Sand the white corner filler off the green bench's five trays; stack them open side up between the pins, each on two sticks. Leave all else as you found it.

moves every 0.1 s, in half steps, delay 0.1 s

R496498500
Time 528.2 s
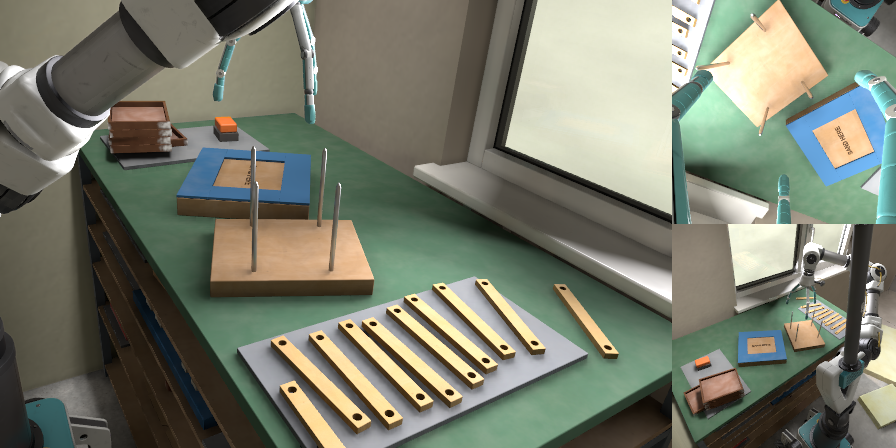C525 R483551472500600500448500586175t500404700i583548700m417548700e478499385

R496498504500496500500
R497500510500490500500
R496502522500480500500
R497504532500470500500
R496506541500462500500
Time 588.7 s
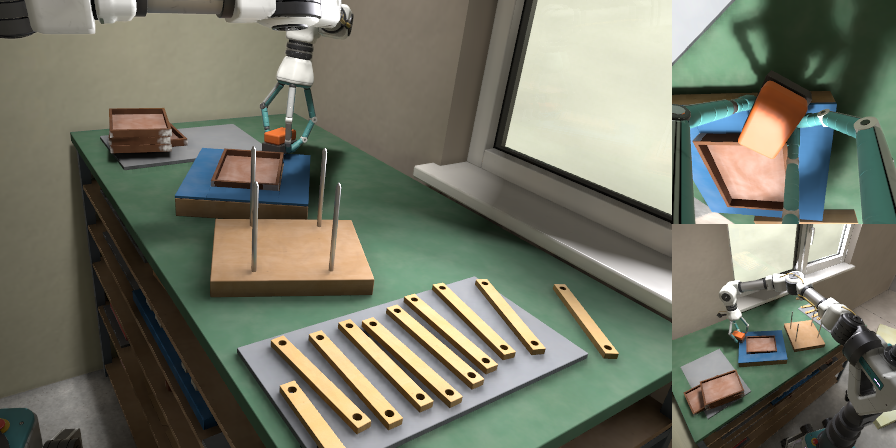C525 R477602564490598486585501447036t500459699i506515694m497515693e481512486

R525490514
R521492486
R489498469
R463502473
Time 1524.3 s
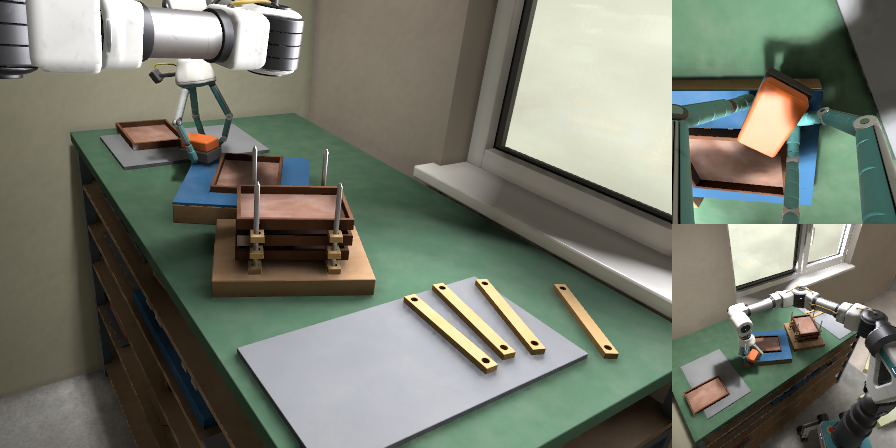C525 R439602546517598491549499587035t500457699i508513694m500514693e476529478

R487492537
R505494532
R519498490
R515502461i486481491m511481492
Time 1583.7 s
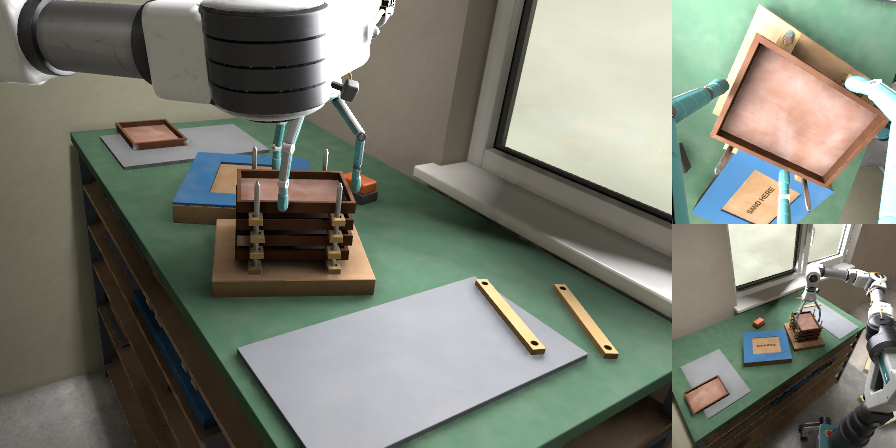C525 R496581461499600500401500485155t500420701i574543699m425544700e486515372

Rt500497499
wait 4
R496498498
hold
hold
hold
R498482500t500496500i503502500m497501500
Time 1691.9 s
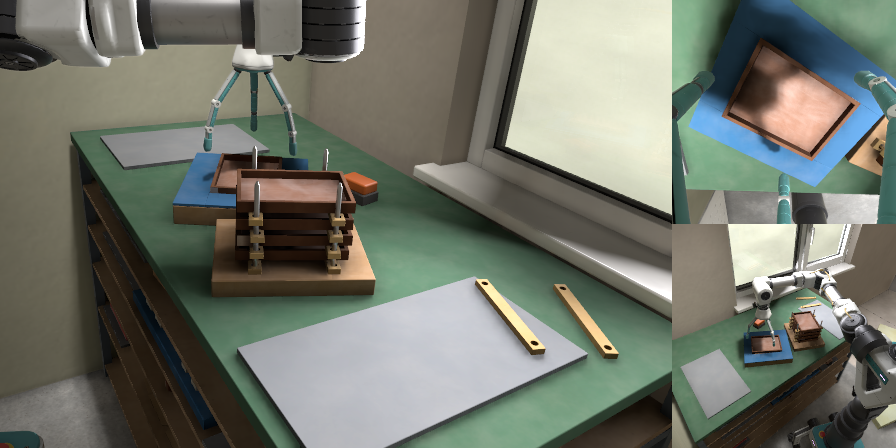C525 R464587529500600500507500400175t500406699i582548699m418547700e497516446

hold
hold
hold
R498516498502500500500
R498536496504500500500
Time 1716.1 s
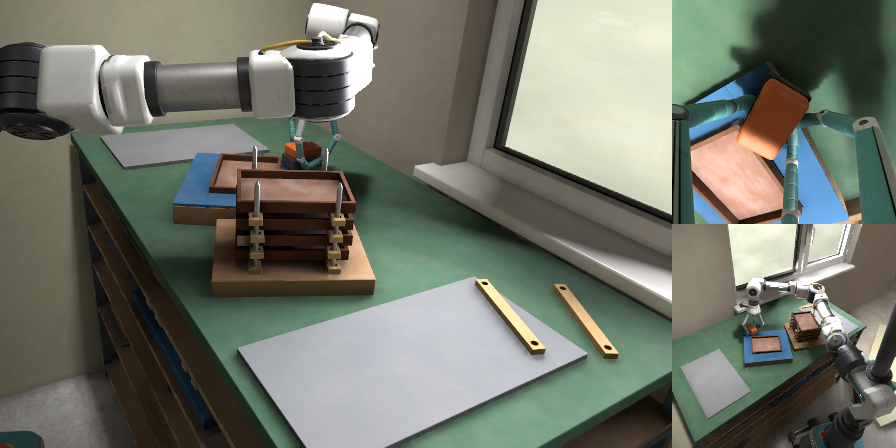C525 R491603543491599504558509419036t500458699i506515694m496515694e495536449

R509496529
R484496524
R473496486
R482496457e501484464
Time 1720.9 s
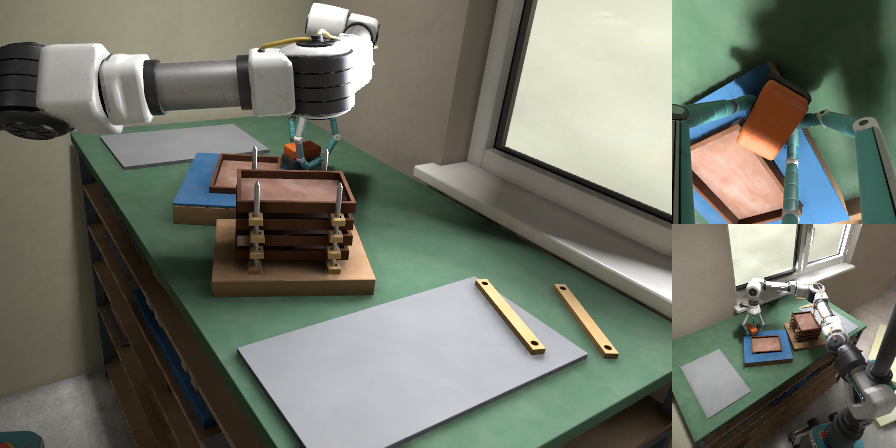C525 R491603543491599504558509419036t500458699i505515694m496515694e495535449

R571494490496522502500e501512508
hold
hold
hold
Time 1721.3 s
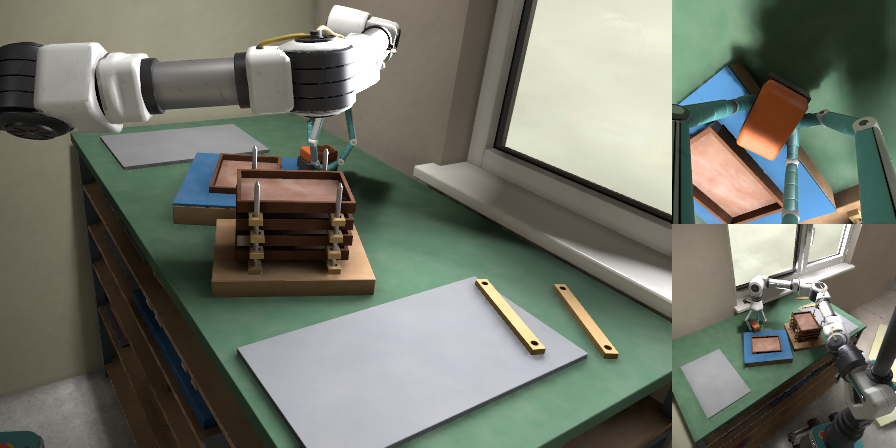C525 R501603539489599503549508413036t500458699i505515694m496515694e495535448

hold
hold
R476496520502488500500
R455496538502478500500
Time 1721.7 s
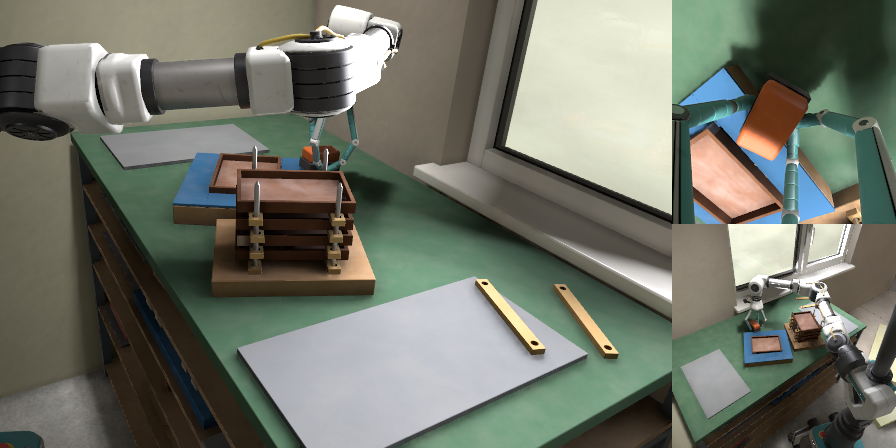C525 R501603539489599503548508413036t500458699i505515694m496515694e495535448

R437496542502478500500
R436498524
R452498484
R476498456
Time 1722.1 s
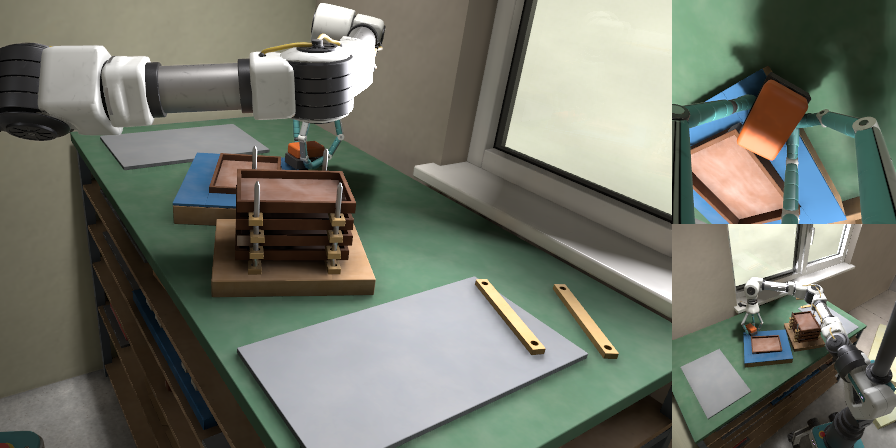C525 R492603545489599503557508418036t500458699i505515694m496515694e495538453

R508496475
R523494508
R509494531
R484496524
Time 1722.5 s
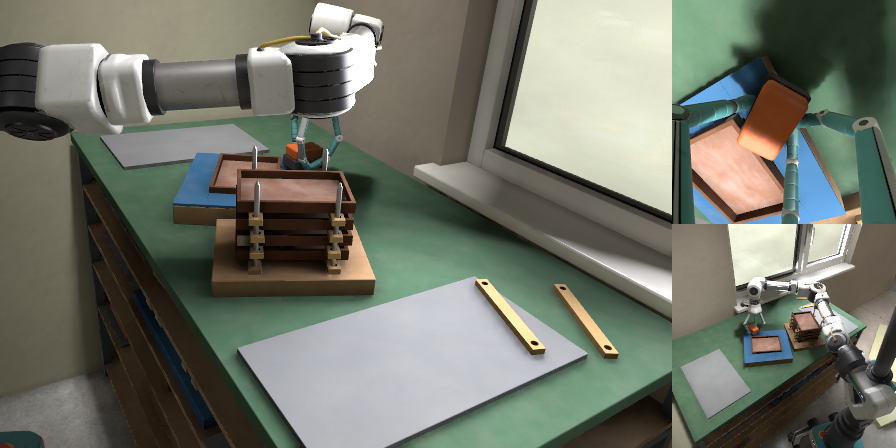C525 R493603543489599503557509418036t500458699i505515694m496515694e495535450

R473498486
R482498457
R508498473
R523494508
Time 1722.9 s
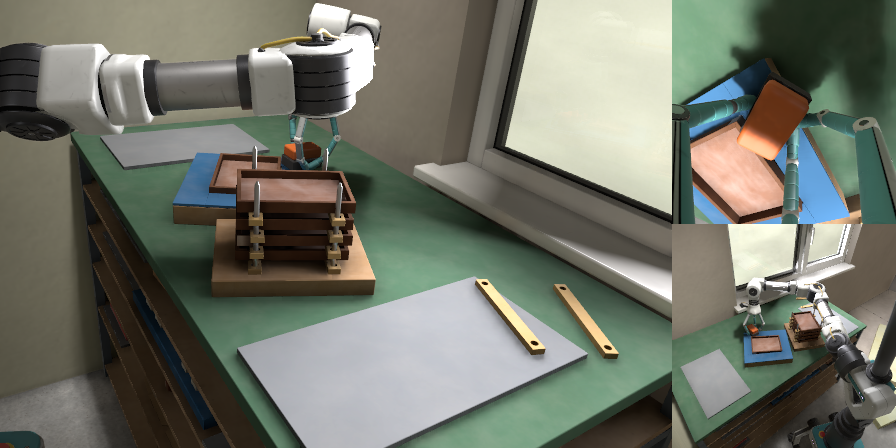C525 R491603542490599503557509418036t500458699i505515694m496515694e495536450

R509494529
R484496524
R472498484
R480498458
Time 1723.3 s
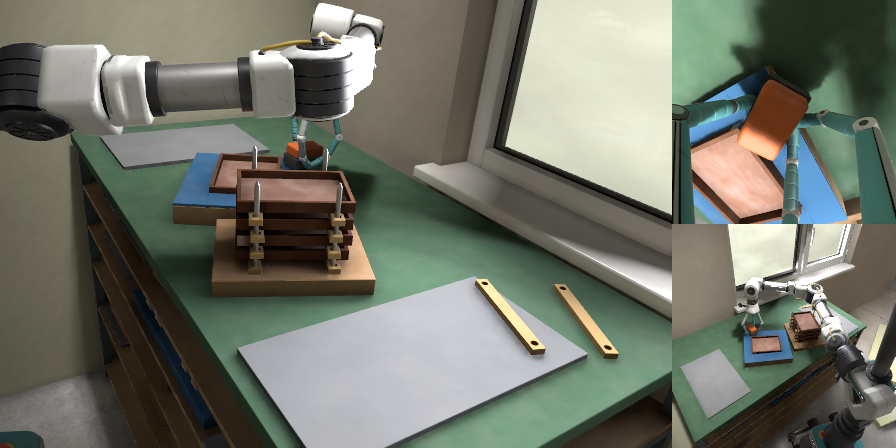C525 R492603545489599503557509419036t500458699i505515694m496515694e495537453

R508496473
R523494510
R509494529
R484496524
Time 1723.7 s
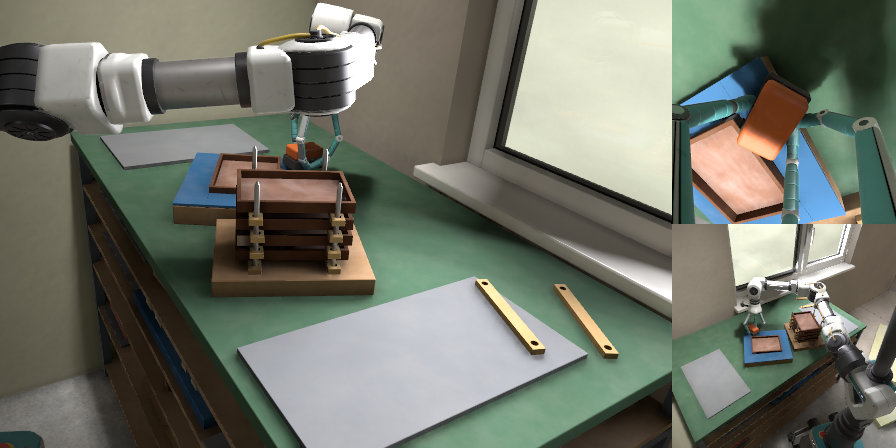C525 R493603543489599503557509418036t500458699i505515694m496515694e495535450

R472498484e501502492
R480498458
R506496475
R521494508
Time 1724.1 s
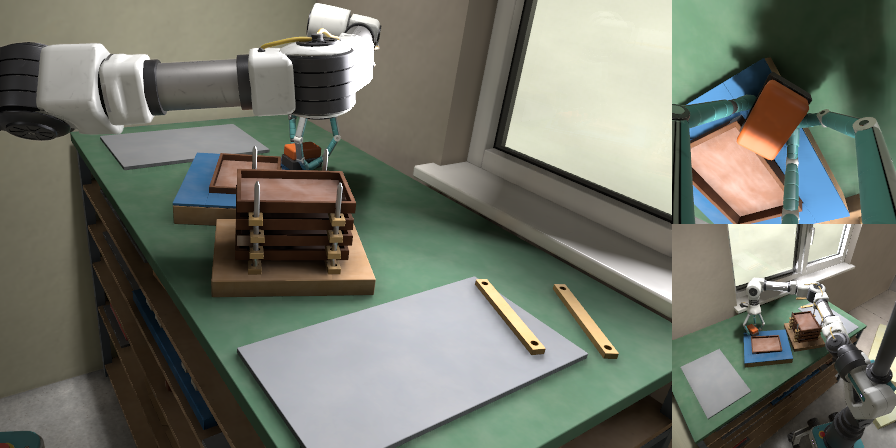C525 R491603542490599503557509418036t500458699i505515694m496515694e495536450

R509494529
R488496525
R475498492
R483498465502502500500
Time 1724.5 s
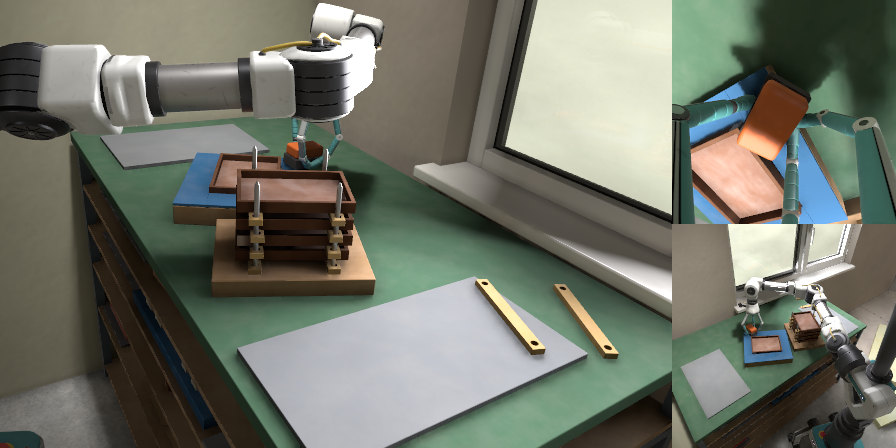C525 R492603545489599503557509419036t500458699i505515694m496515694e495538453

R528496457500512500500
R567494462498520500500
R570492478498520500500
R545496488
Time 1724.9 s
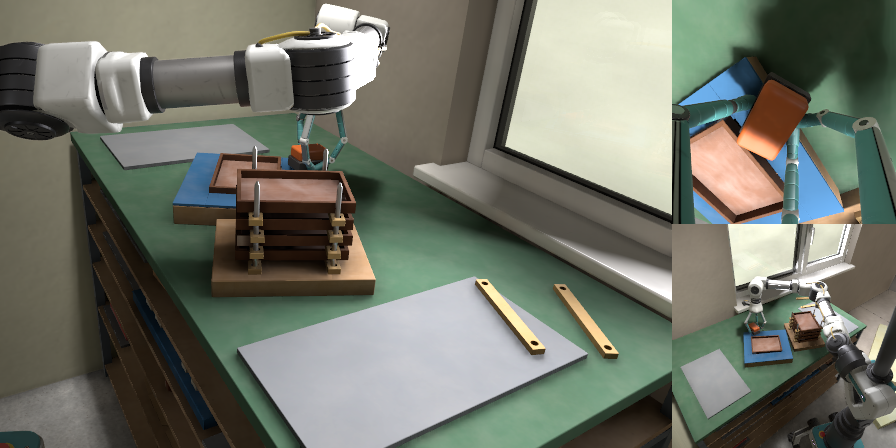C525 R497603540489599503551508415036t500458699i505515694m496515694e495534448

hold
hold
R500496498
hold
R492490501500498498500
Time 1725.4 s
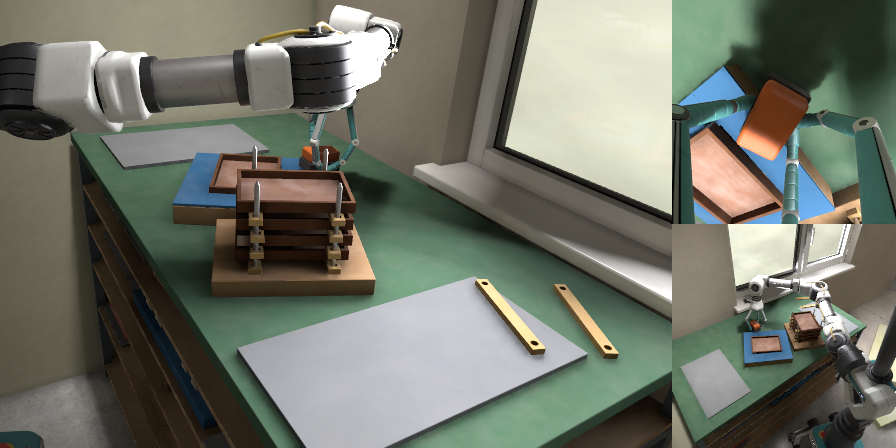C525 R501603539489599503548508413036t500458699i505515694m496515694e495533447

R482480506500494498500
R465470517500484498500
R446466529500476498500
R429470540500466496500
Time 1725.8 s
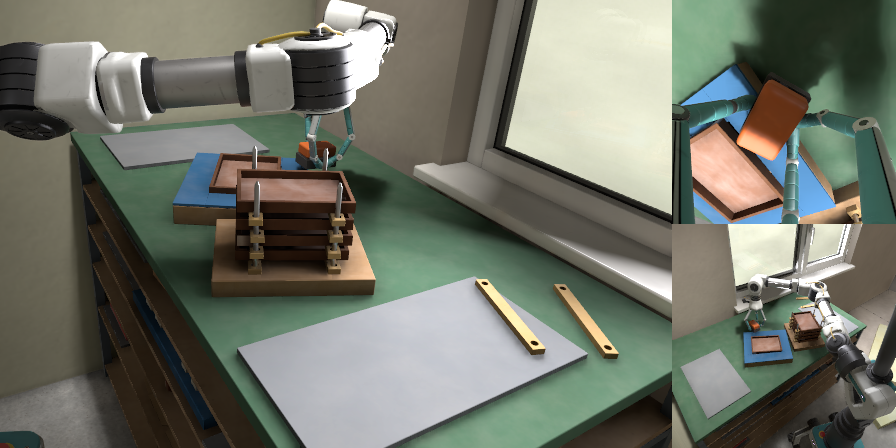C525 R498600541490599502553507415036t500458699i505515694m496515694e495534449

R416478550500462496500
R409486556500458496500
R407490559498458496500
R407494557498456496500
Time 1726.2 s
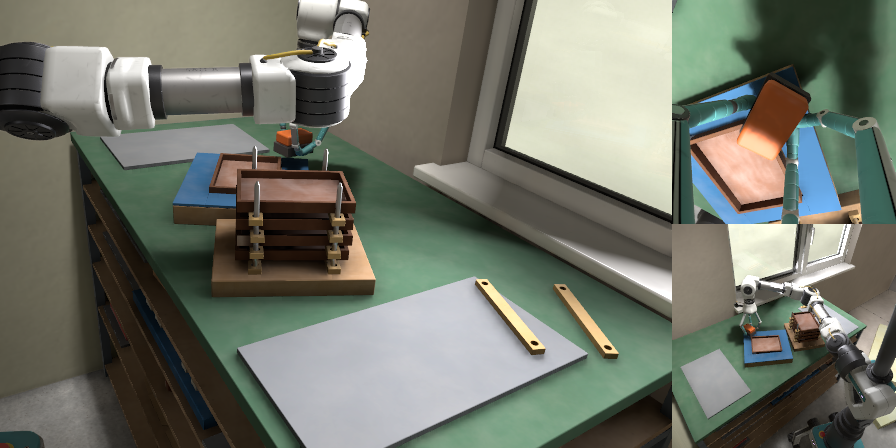C525 R485597549492600500570506429036t500458699i505515694m496515694e495541459

R407498555498456496500
R410504546500458496500
R415512534500460496500
R429520516500468496500
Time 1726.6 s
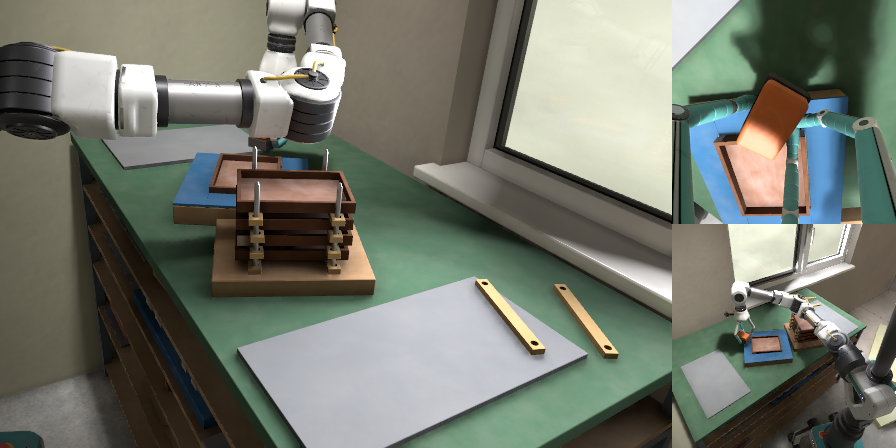C525 R470598558494600497585503448036t500458699i505515694m496515694e491552475

R448524501500476498500
R467520491500484498500
R483512491
hold
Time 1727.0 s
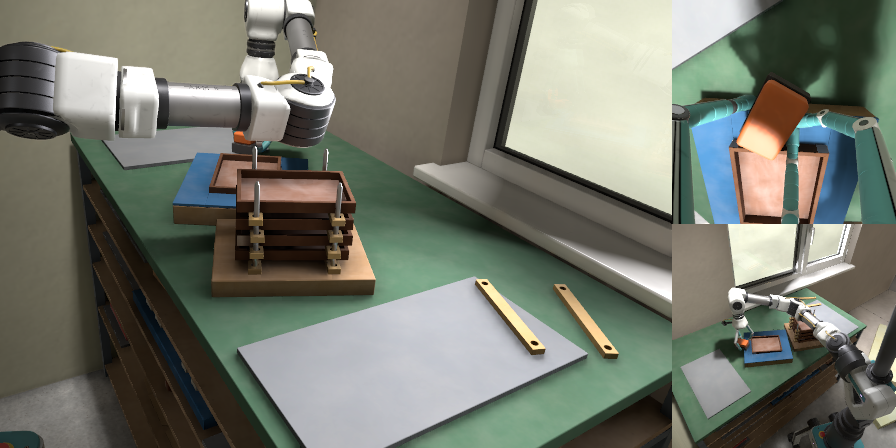C525 R462602559497600496592501460036t500458699i505515694m496515694e489556480

hold
hold
hold
R532496501500508502500
R567496504498516502500
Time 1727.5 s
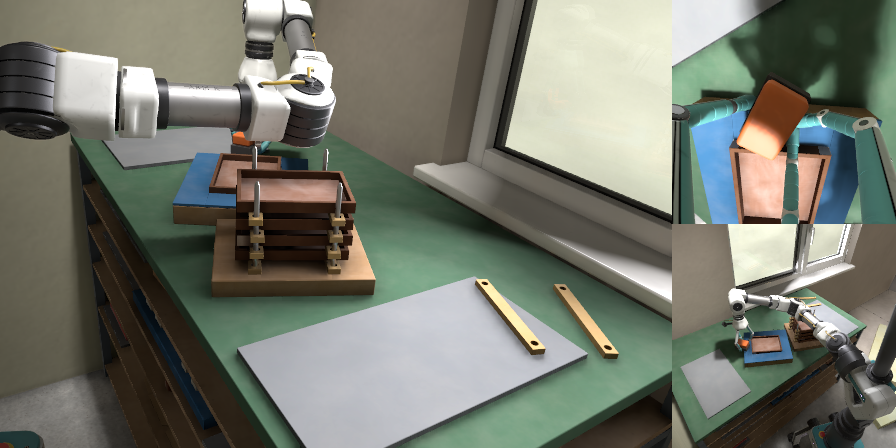C525 R462602559497600496592501461036t500458699i505515694m496515694e489556479

R595494506498522502500
R599496503498522500500
R577494489498516500500
R544496474
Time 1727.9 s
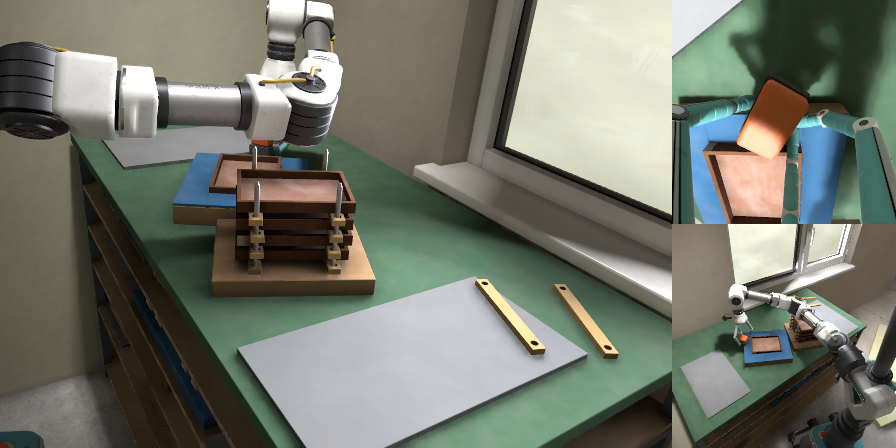C525 R474602560495600495588502452036t500458699i505515694m496515694e490554478

R495498468
R462500477
R474498502
R506494520i482481490m508480493
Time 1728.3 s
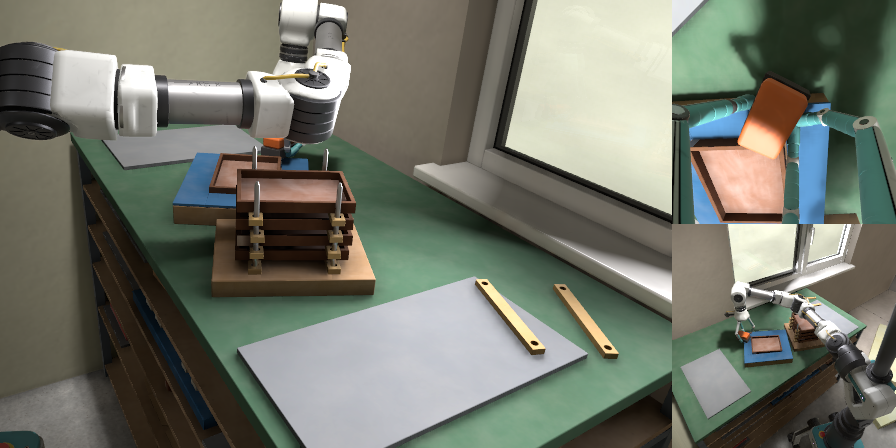C525 R478602557495600495586502449036t500458699i507514694m499515693e491552474

R527492512
R521494490
R490498475
R462498477i485481491m511479493
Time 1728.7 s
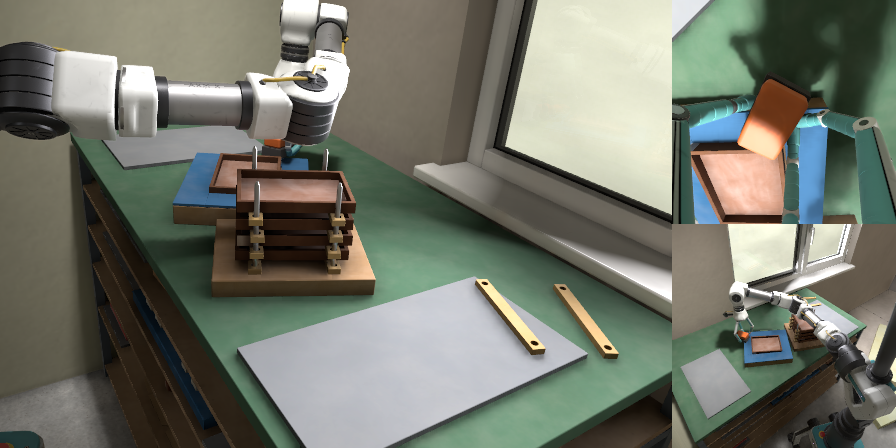C525 R480602558494600495586502449036t500458699i505515694m497515693e491553475

R472500503
R502496522i481481490m506478494
R525492512
R523494490i483481491m509478493
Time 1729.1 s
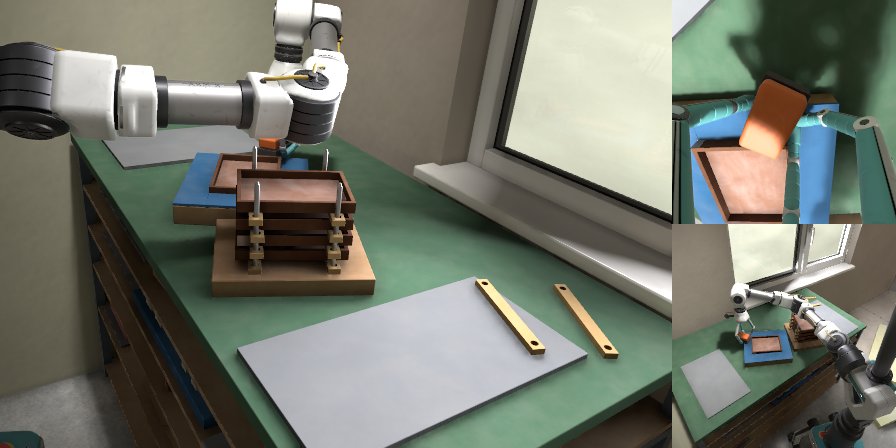C525 R477602558495600495586502449036t500458699i506515694m498515694e491553475

R490498475i485481491m511478492
R464498479
R474498504
R504496522i481481490m506478494e489510531
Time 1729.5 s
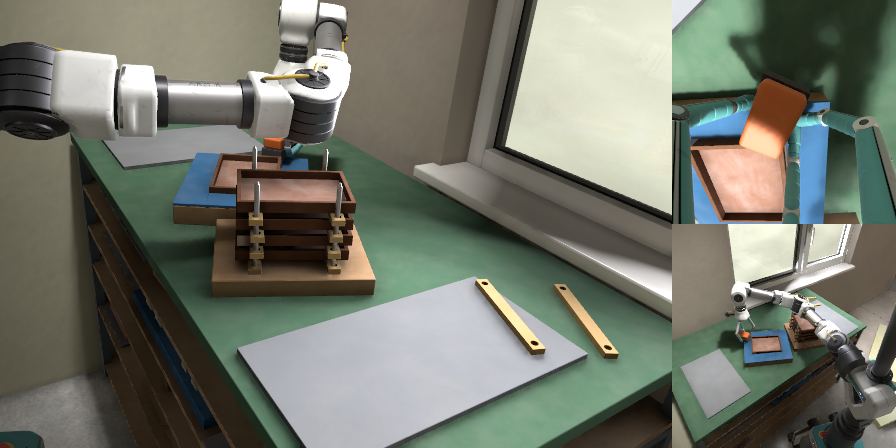C525 R478602556495600495586502449036t500458699i507514695m500515693e491552473

R527492512
R523494490i484481490m509477493
R490498475
R462500479
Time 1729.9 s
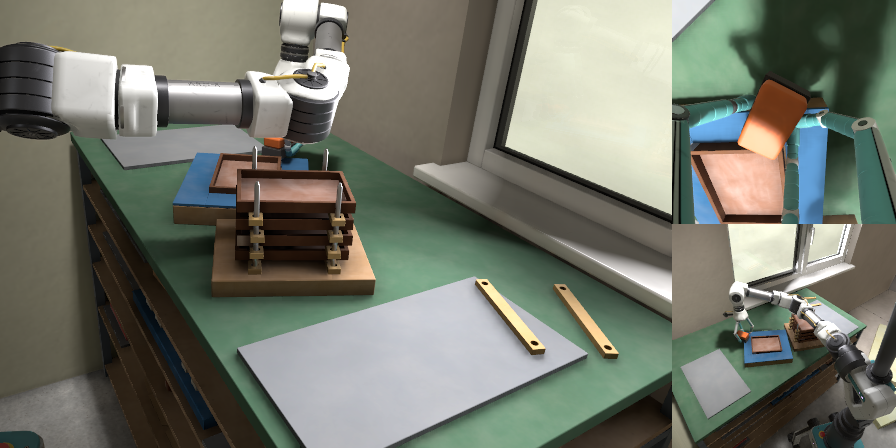C525 R480602558495600495586502449036t500458699i505515694m497515694e491552475

R474500504
R504496522i482482489m506477493
R527492512
R523494490i484481490m509476492
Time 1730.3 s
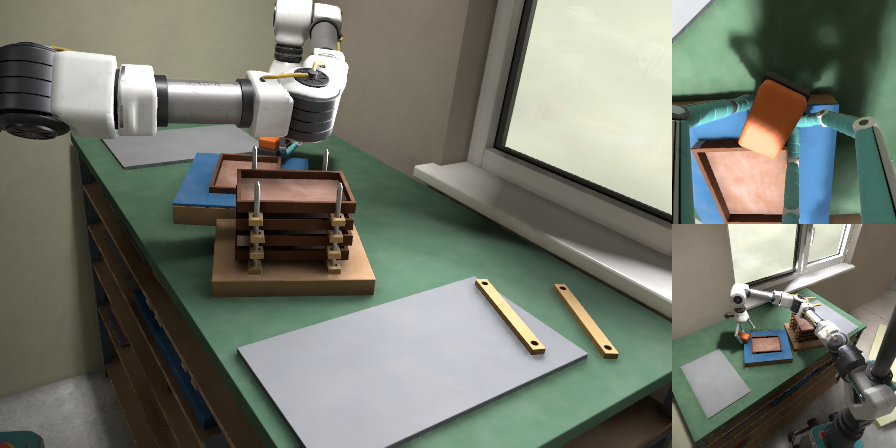C525 R477602558495600495586502449036t500458699i506514694m497515694e491552475

R490498475
R462498477
R474498504
R504494522m506477493
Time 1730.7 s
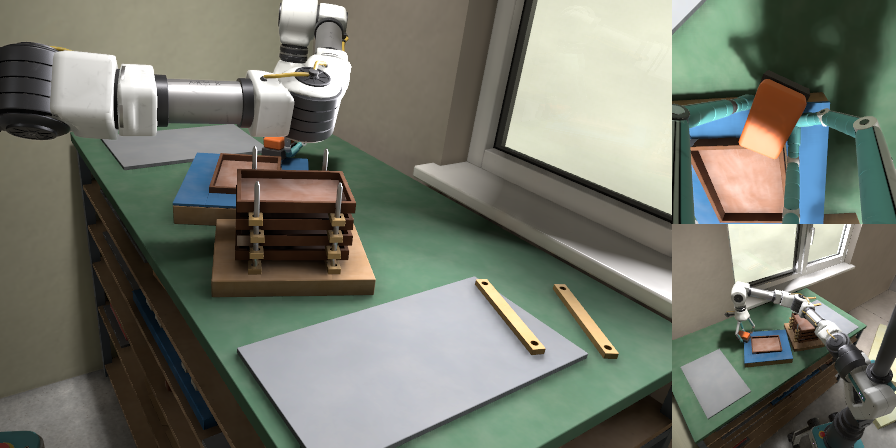C525 R478602556495600495586502449036t500458699i507514694m499515693e491551473

R527492512
R523494490i485482491m509476493
R490498475
R462500479
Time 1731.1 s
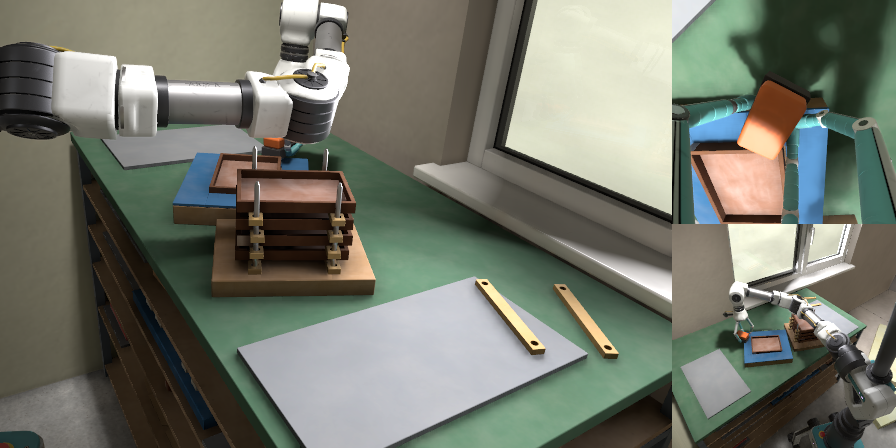C525 R480602558495600495586502449036t500458699i505514694m496515694e491552475

R474498504
R504496520
R527492512
R523494490
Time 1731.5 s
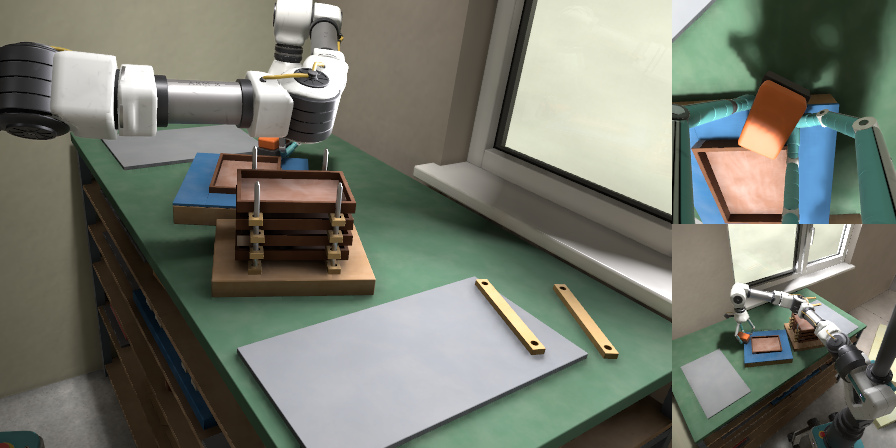C525 R477602558495600495586502449036t500458699i505514694m497515694e491552475

R490498477
R462498479m508475492
R474500504
R506496520
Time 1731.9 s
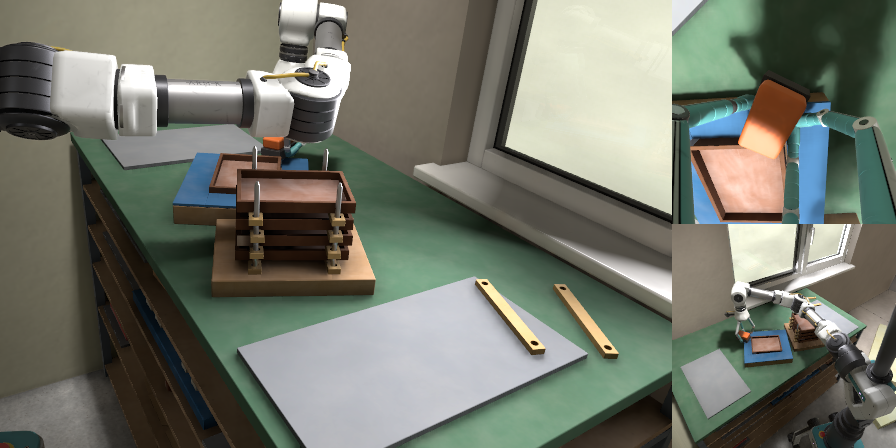C525 R478602557495600495586502449035t500458699i506514694m498515694e491552473

R527492510
R523494490
R490498477
R462500479
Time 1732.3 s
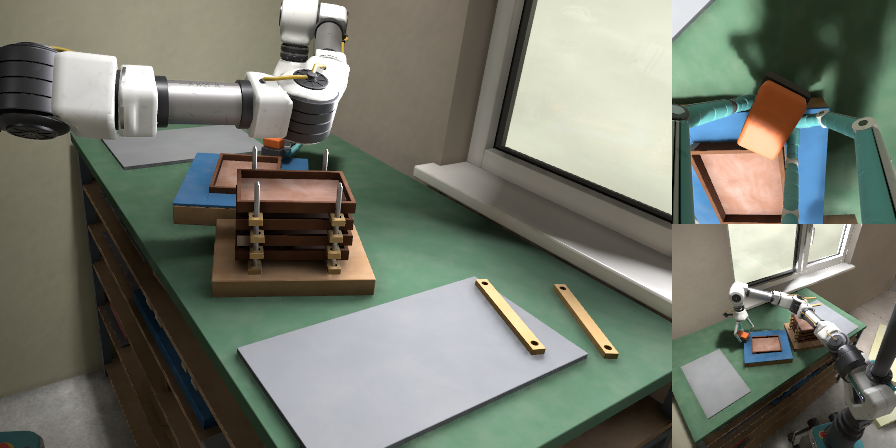C525 R480602558495600495586502449035t500458699i505514694m496515694e491553475

R474500504
R506496520
R527492510
R523494490
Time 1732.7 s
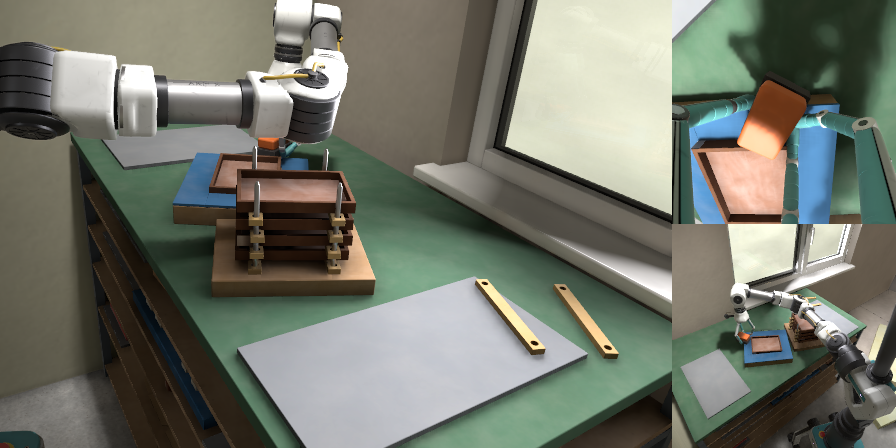C525 R477602558495600495586502449035t500458699i505514694m496515694e491553475

R490496475
R462498479
R474500504
R506496522i484482491m506474493
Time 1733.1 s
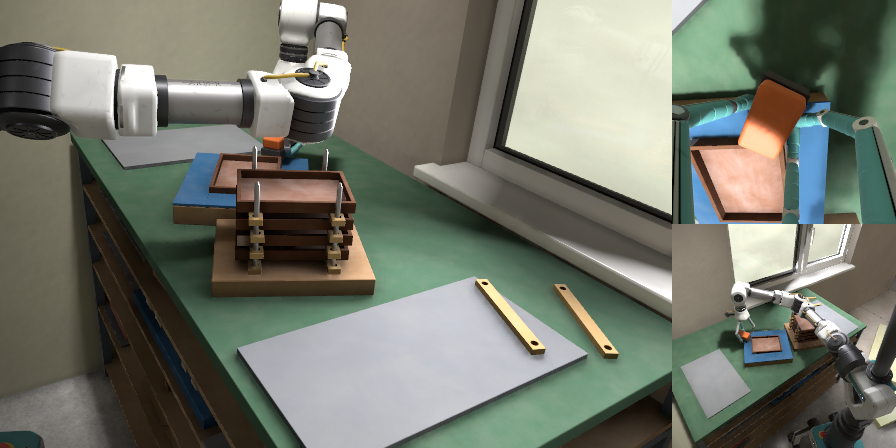C525 R478602556495600495586502449035t500458699i506514694m498515693e491552473

R527492512
R523494490i486482491m509474492
R490498475
R460498478
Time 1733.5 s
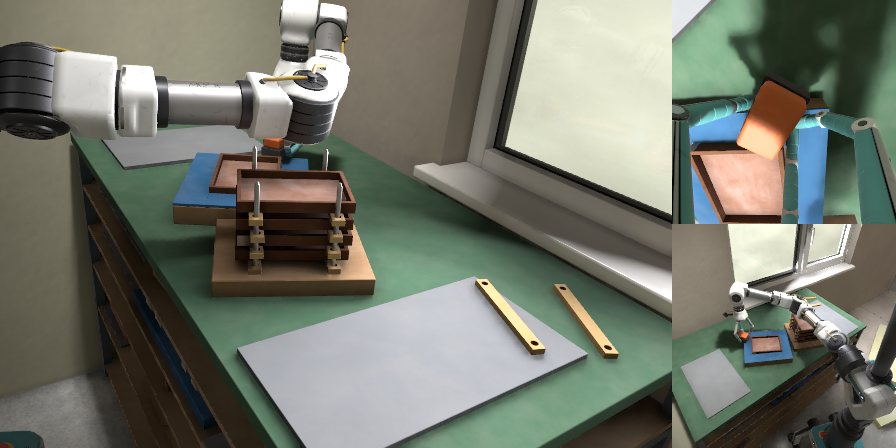C525 R480602558495600495586502449035t500458699i504514694m496514694e491553475

R454500506
R464496525
R460494526502492500500
R447494513502484500500
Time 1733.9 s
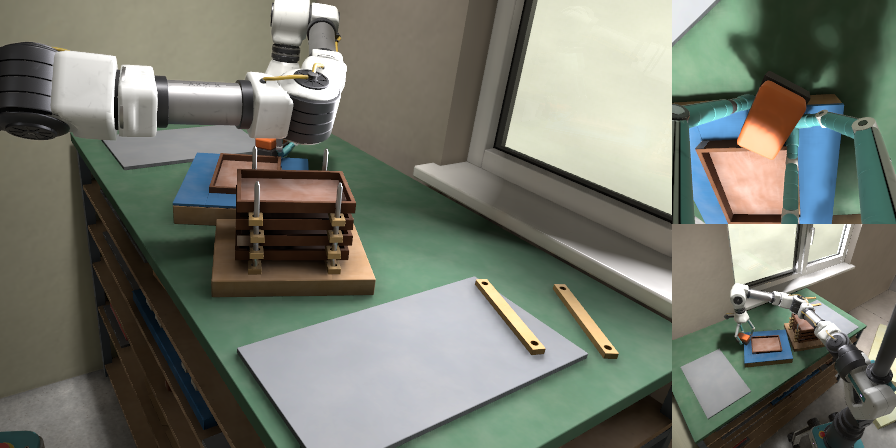C525 R474602558495600495586502449035t500458699i504514694m496514694e490553476

R429496494504478498500
R428494486504478498500
R445496487502484500500
hold
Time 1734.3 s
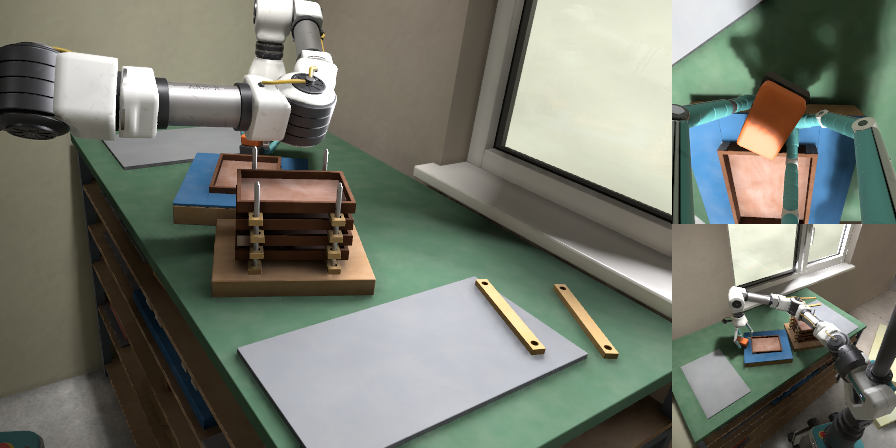C525 R465602559496600496591502458035t500458699i504514694m496514694e489555479

R488496495
hold
hold
hold
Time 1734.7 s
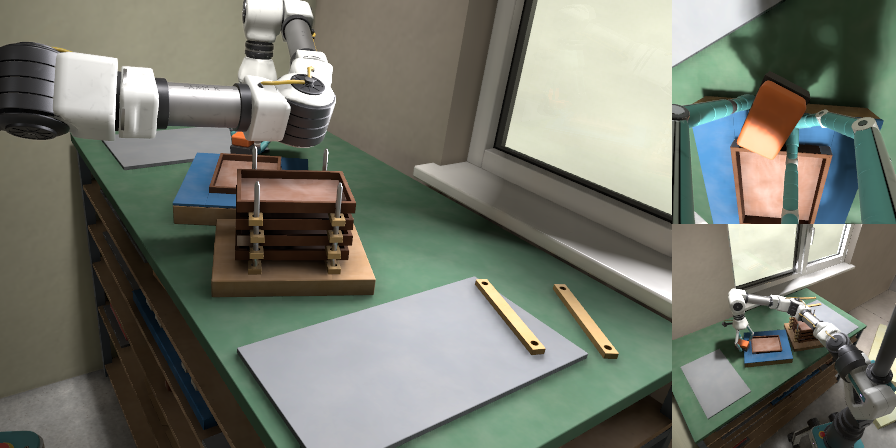C525 R461602558496600496592502461035t500458699i504514694m496514694e489556479

R534496501494510503500
R569496506490520505500
R597496509485528507500
R601496505485528507500
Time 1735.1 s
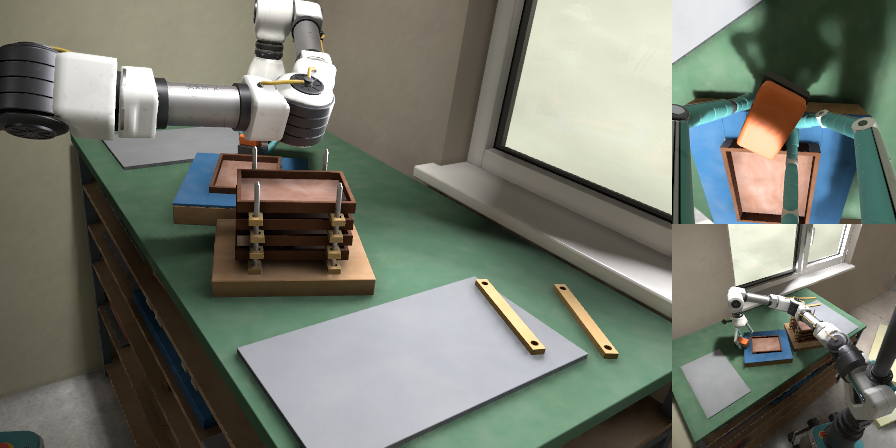C525 R468602559494600493589502455035t500458699i504514694m496514694e489556480

R577494489488520505500
R544496472
R497498468
R464502477
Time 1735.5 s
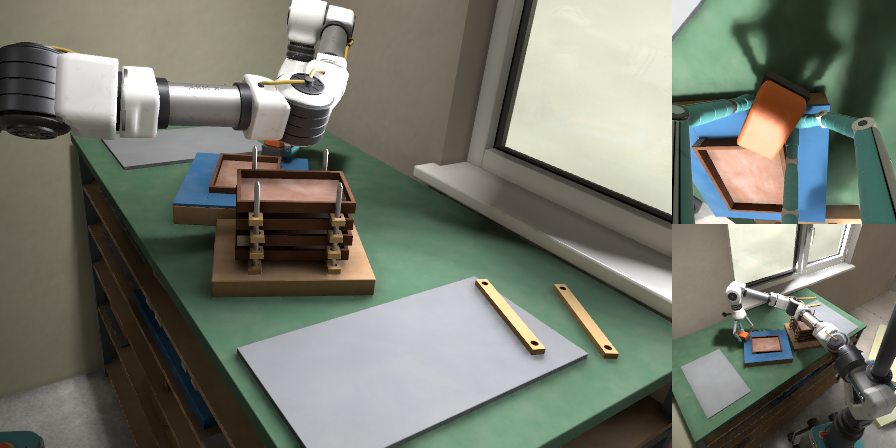C525 R480602557489599487584502446035t500458699i504514694m496514694e488555481

R474500502m507474492
R504494518i483482490m504474493
R525490510
R523494490i487482492m508473492
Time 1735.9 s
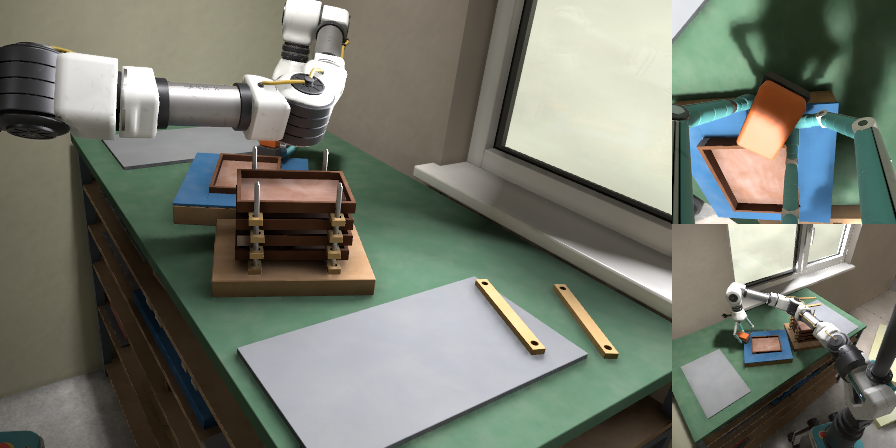C525 R478602558490599487584502446035t500458699i504514694m495514694e489555480

R490500475
R462502477
R474500500
R504494518i483483491m503474494
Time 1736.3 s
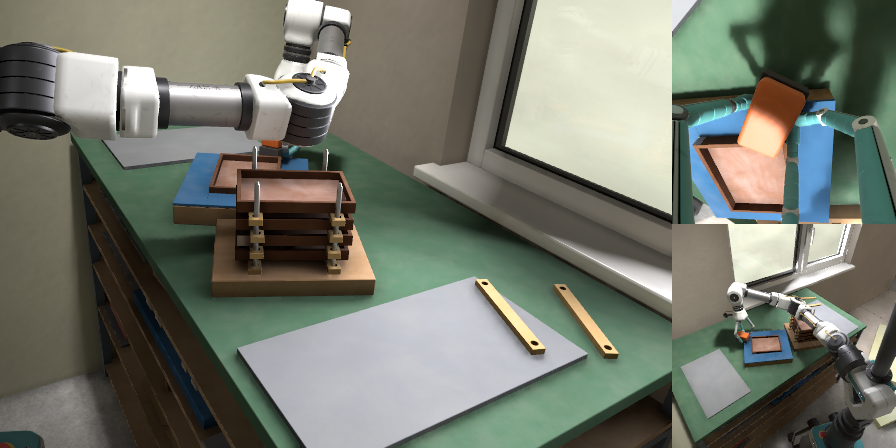C525 R477603556490599488584502446035t500457699i506513694m498513693e489555478

R525490510
R521492490i487483492m508473492
R490498477i490483493m511473491
R464502479
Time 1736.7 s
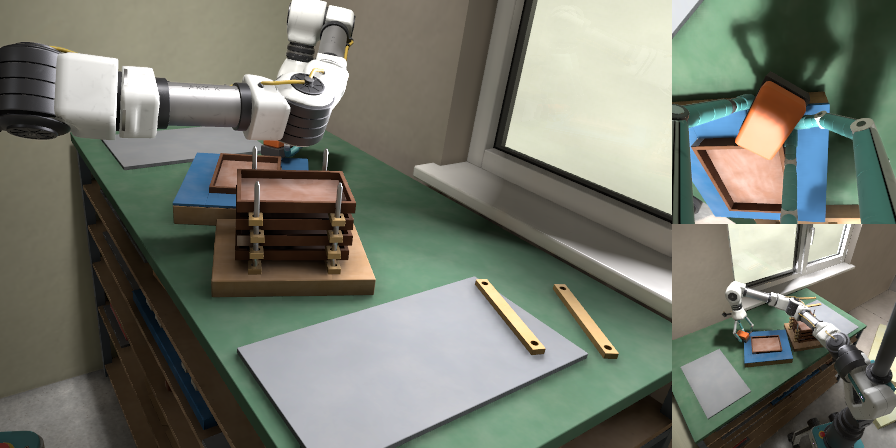C525 R480602557490599487584502446035t500457699i503513694m494514694e488555480

R474502502i489483492m509474491
R504494518i484483490m504474493
R525490510
R523492490i487483492m508473492
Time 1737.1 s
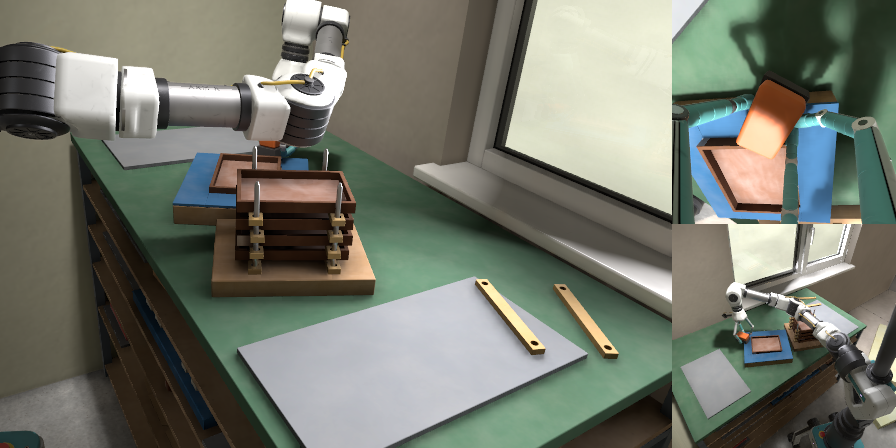C525 R478602558490599487584502446035t500457699i504513694m495514694e489556480

R490500475
R462502479
R474502502
R504494518i484484491m503474493
